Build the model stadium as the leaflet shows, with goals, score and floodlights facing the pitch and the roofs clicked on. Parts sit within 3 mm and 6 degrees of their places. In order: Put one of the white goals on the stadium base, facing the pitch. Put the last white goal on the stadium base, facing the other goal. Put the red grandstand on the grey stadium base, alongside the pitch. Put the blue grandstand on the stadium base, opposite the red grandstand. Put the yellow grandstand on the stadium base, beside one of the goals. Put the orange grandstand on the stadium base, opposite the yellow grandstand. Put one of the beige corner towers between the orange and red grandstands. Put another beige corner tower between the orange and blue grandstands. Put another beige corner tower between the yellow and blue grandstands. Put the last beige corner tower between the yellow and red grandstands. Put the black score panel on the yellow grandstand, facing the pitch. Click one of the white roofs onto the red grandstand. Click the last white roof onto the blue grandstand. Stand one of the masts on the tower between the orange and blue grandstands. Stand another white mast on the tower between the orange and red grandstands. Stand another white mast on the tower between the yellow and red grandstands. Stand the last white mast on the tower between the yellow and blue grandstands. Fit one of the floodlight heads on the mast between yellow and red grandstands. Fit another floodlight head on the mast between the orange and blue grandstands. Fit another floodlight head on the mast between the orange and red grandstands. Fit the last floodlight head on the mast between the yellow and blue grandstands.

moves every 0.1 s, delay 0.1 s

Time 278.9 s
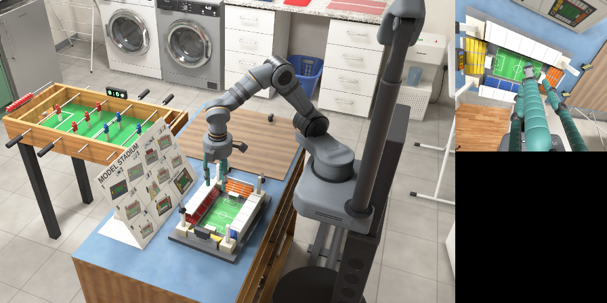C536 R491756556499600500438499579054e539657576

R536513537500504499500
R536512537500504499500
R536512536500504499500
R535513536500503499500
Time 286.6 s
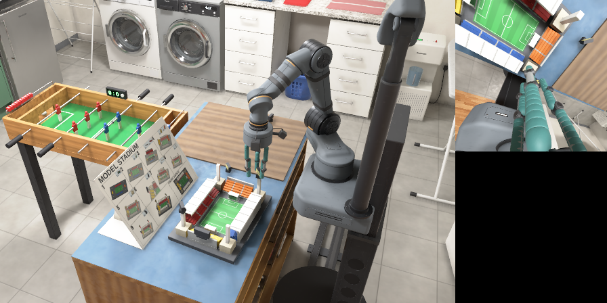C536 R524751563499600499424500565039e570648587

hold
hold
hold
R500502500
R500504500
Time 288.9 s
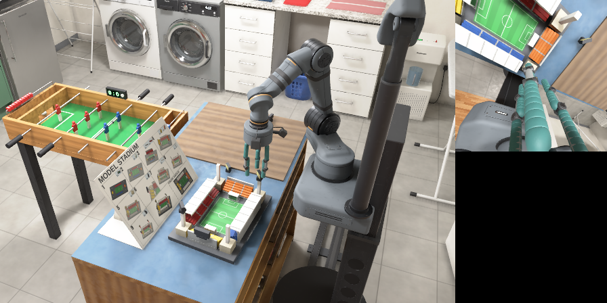C536 R524748564499600499424500565051e572647588

R505486535500509500500
R507495547500512500500
R507501553501514500500
R507504555501515499500
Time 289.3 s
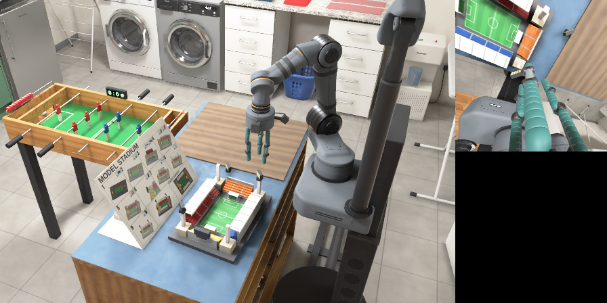C536 R526741577498600499433500574051e580646594

R507505556501515499500
R507506556501515500500
R508506556501515500500
R508505556501515500500
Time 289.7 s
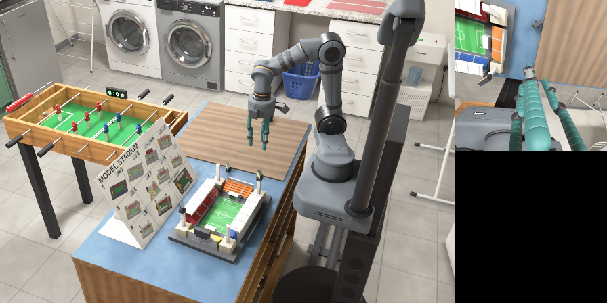C536 R530743601499600499451501587051e584646598

R507506557501516500500
R507507557502516500500
R508507556502517500500
R509508556501518500500
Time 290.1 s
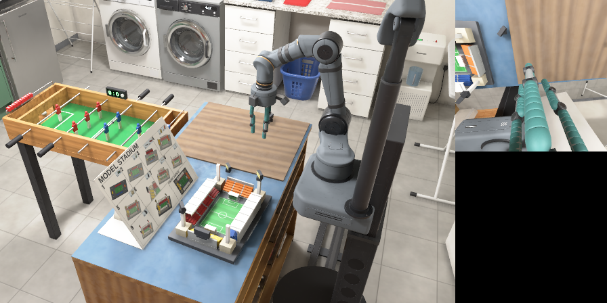C536 R533745625499600499472501596051e583647604

R509508556501518500503e494512526
R508509556502519500500
R509509556502520500500
R509510556501521500500
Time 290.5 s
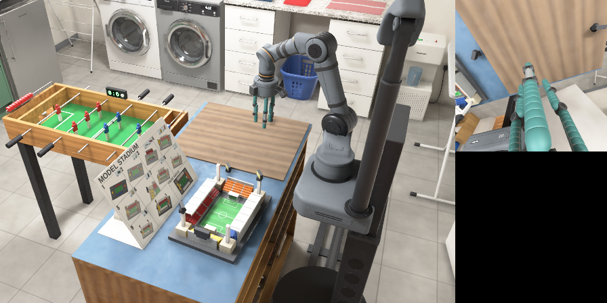C536 R538749649499600499499501600054e580652615

R510512555501522500500
R511514555502524500500
R512514554502526500500
R513516553501529499500
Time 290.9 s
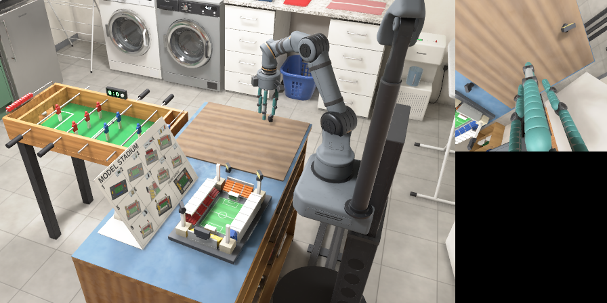C536 R543754673499600499532501595054e576659629

R513518552501531499500
R514521549502533500500
R515523545502533500500
R513523536502528500500
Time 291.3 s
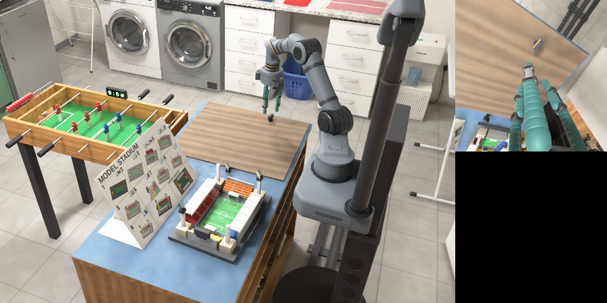C536 R549761694500600499570501571054e575670645

R509523527501522500500
R504518516502514500500e502516511
R501511507502506500500e502509505
R499505502
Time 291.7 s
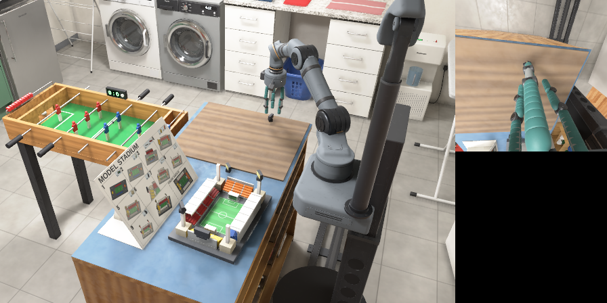C536 R554770706500600499590501544054e575680654

R499501501501500500500
R499501500
hold
R500500500
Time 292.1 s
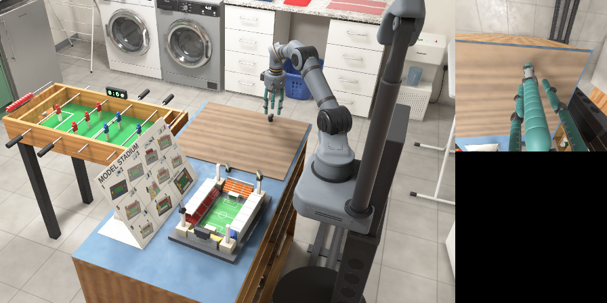C536 R554771707500600500590500543054e575680654

hold
hold
R501502500
R503505500500501500500
R504510501
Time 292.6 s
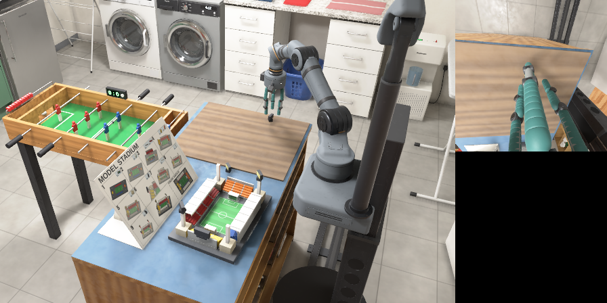C536 R554772707500600500590500543054e575680654

R504514501
R502516501
R500516500
R500513499
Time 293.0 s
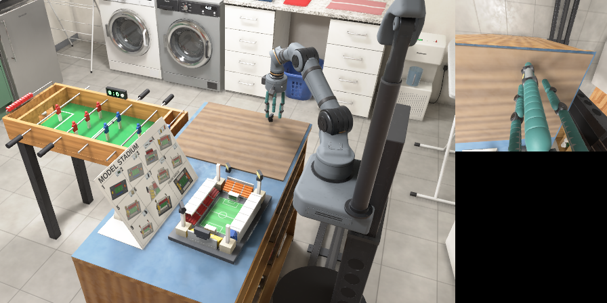C536 R556777707500600500591500542054e576683655

R500508500
hold
hold
R500500500500500500480
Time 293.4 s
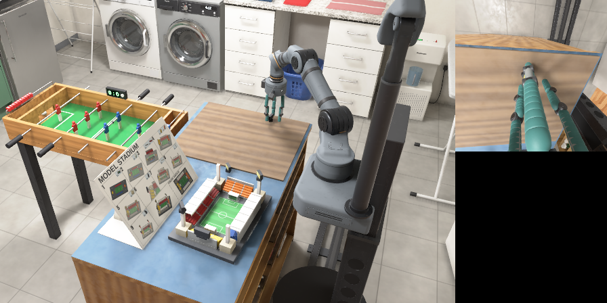C536 R556781707500600500591500542054e576684656

hold
hold
hold
hold
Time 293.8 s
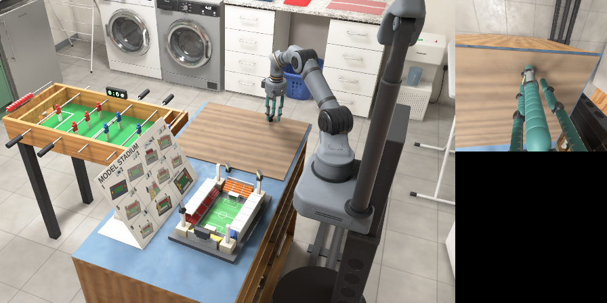C536 R556781707500600500591500542041e576684656

hold
hold
hold
R500500500500500500490
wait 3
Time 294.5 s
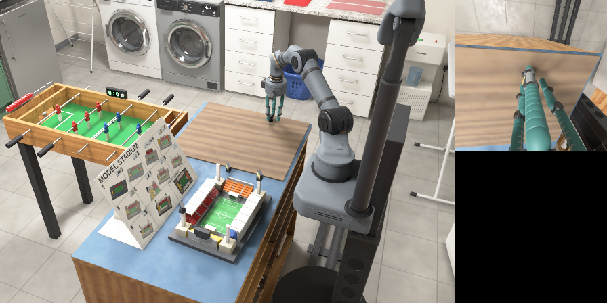C536 R556781707500600500591500542039e576684656

hold
R499495499500499500500
R496488496500497500500
R488481489500491500500
R479478481500485499500
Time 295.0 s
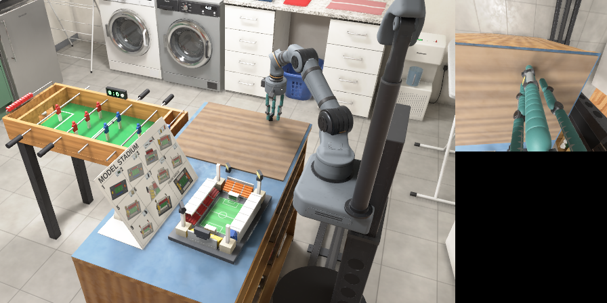C536 R556780707500600500590500543039e575683655

R470478473500478499500
R464480467499473500500
R463482464499471500500
R463484463499471500500
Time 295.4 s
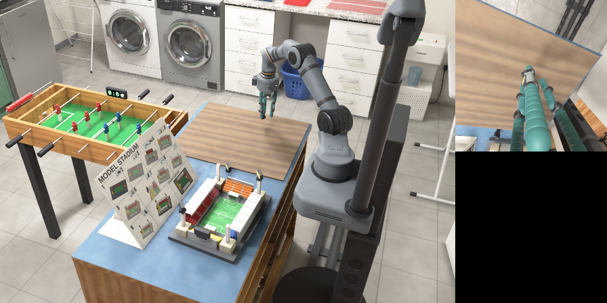C536 R543769696500600501572499569039e570674647

R464484462499471500500e485489478
R465485460499471500500
R468485459499471500500
R468485457499472500500
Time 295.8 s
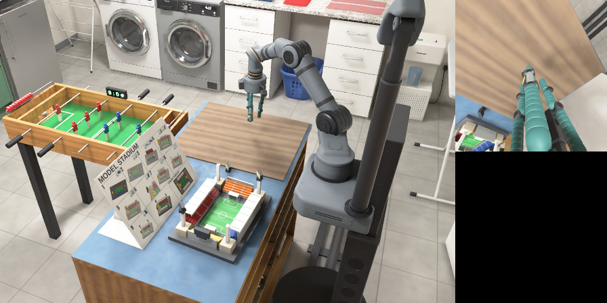C536 R528763679500600501536499593039e563668637

R470486456499472500500
R472487455499472500500
R474487454499472500500
R475487453499473500500
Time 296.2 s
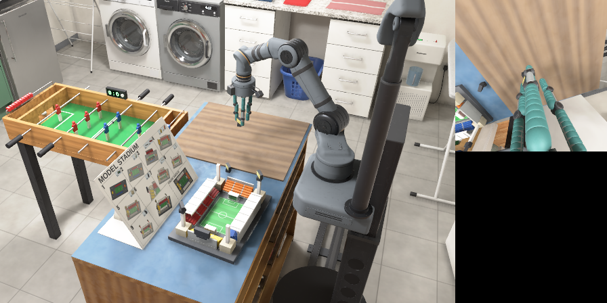C536 R514756661500600501494499600039e558662626

R477488452499473500500
R479489451499473500500
R480489450500474500500
R482489449500474500500e495496477
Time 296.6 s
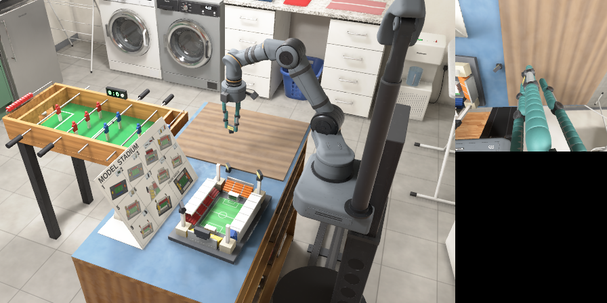C536 R504751640500600500454500589039e554658615

R483490449499475500500
R485491449499475500500
R485491448499475500500
R485492448499476500500
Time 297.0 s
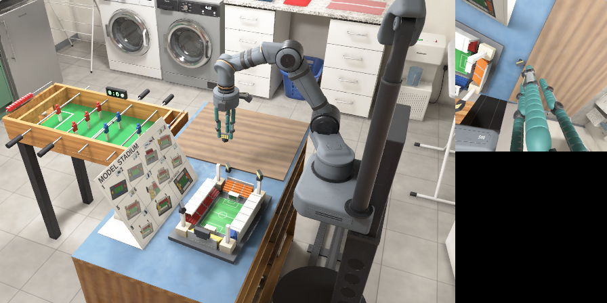C536 R496747618499600500424499565039e552656605

R487493448499476500500
R488494449500476500500
R490498457500480500500
R492502467499485500500
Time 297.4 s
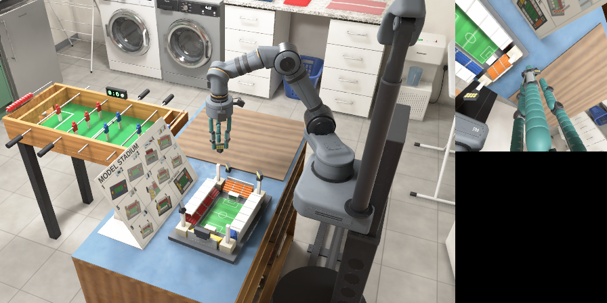C536 R490743596500600500406500533039e547654595

R495505481499491500500
R498506492
hold
hold
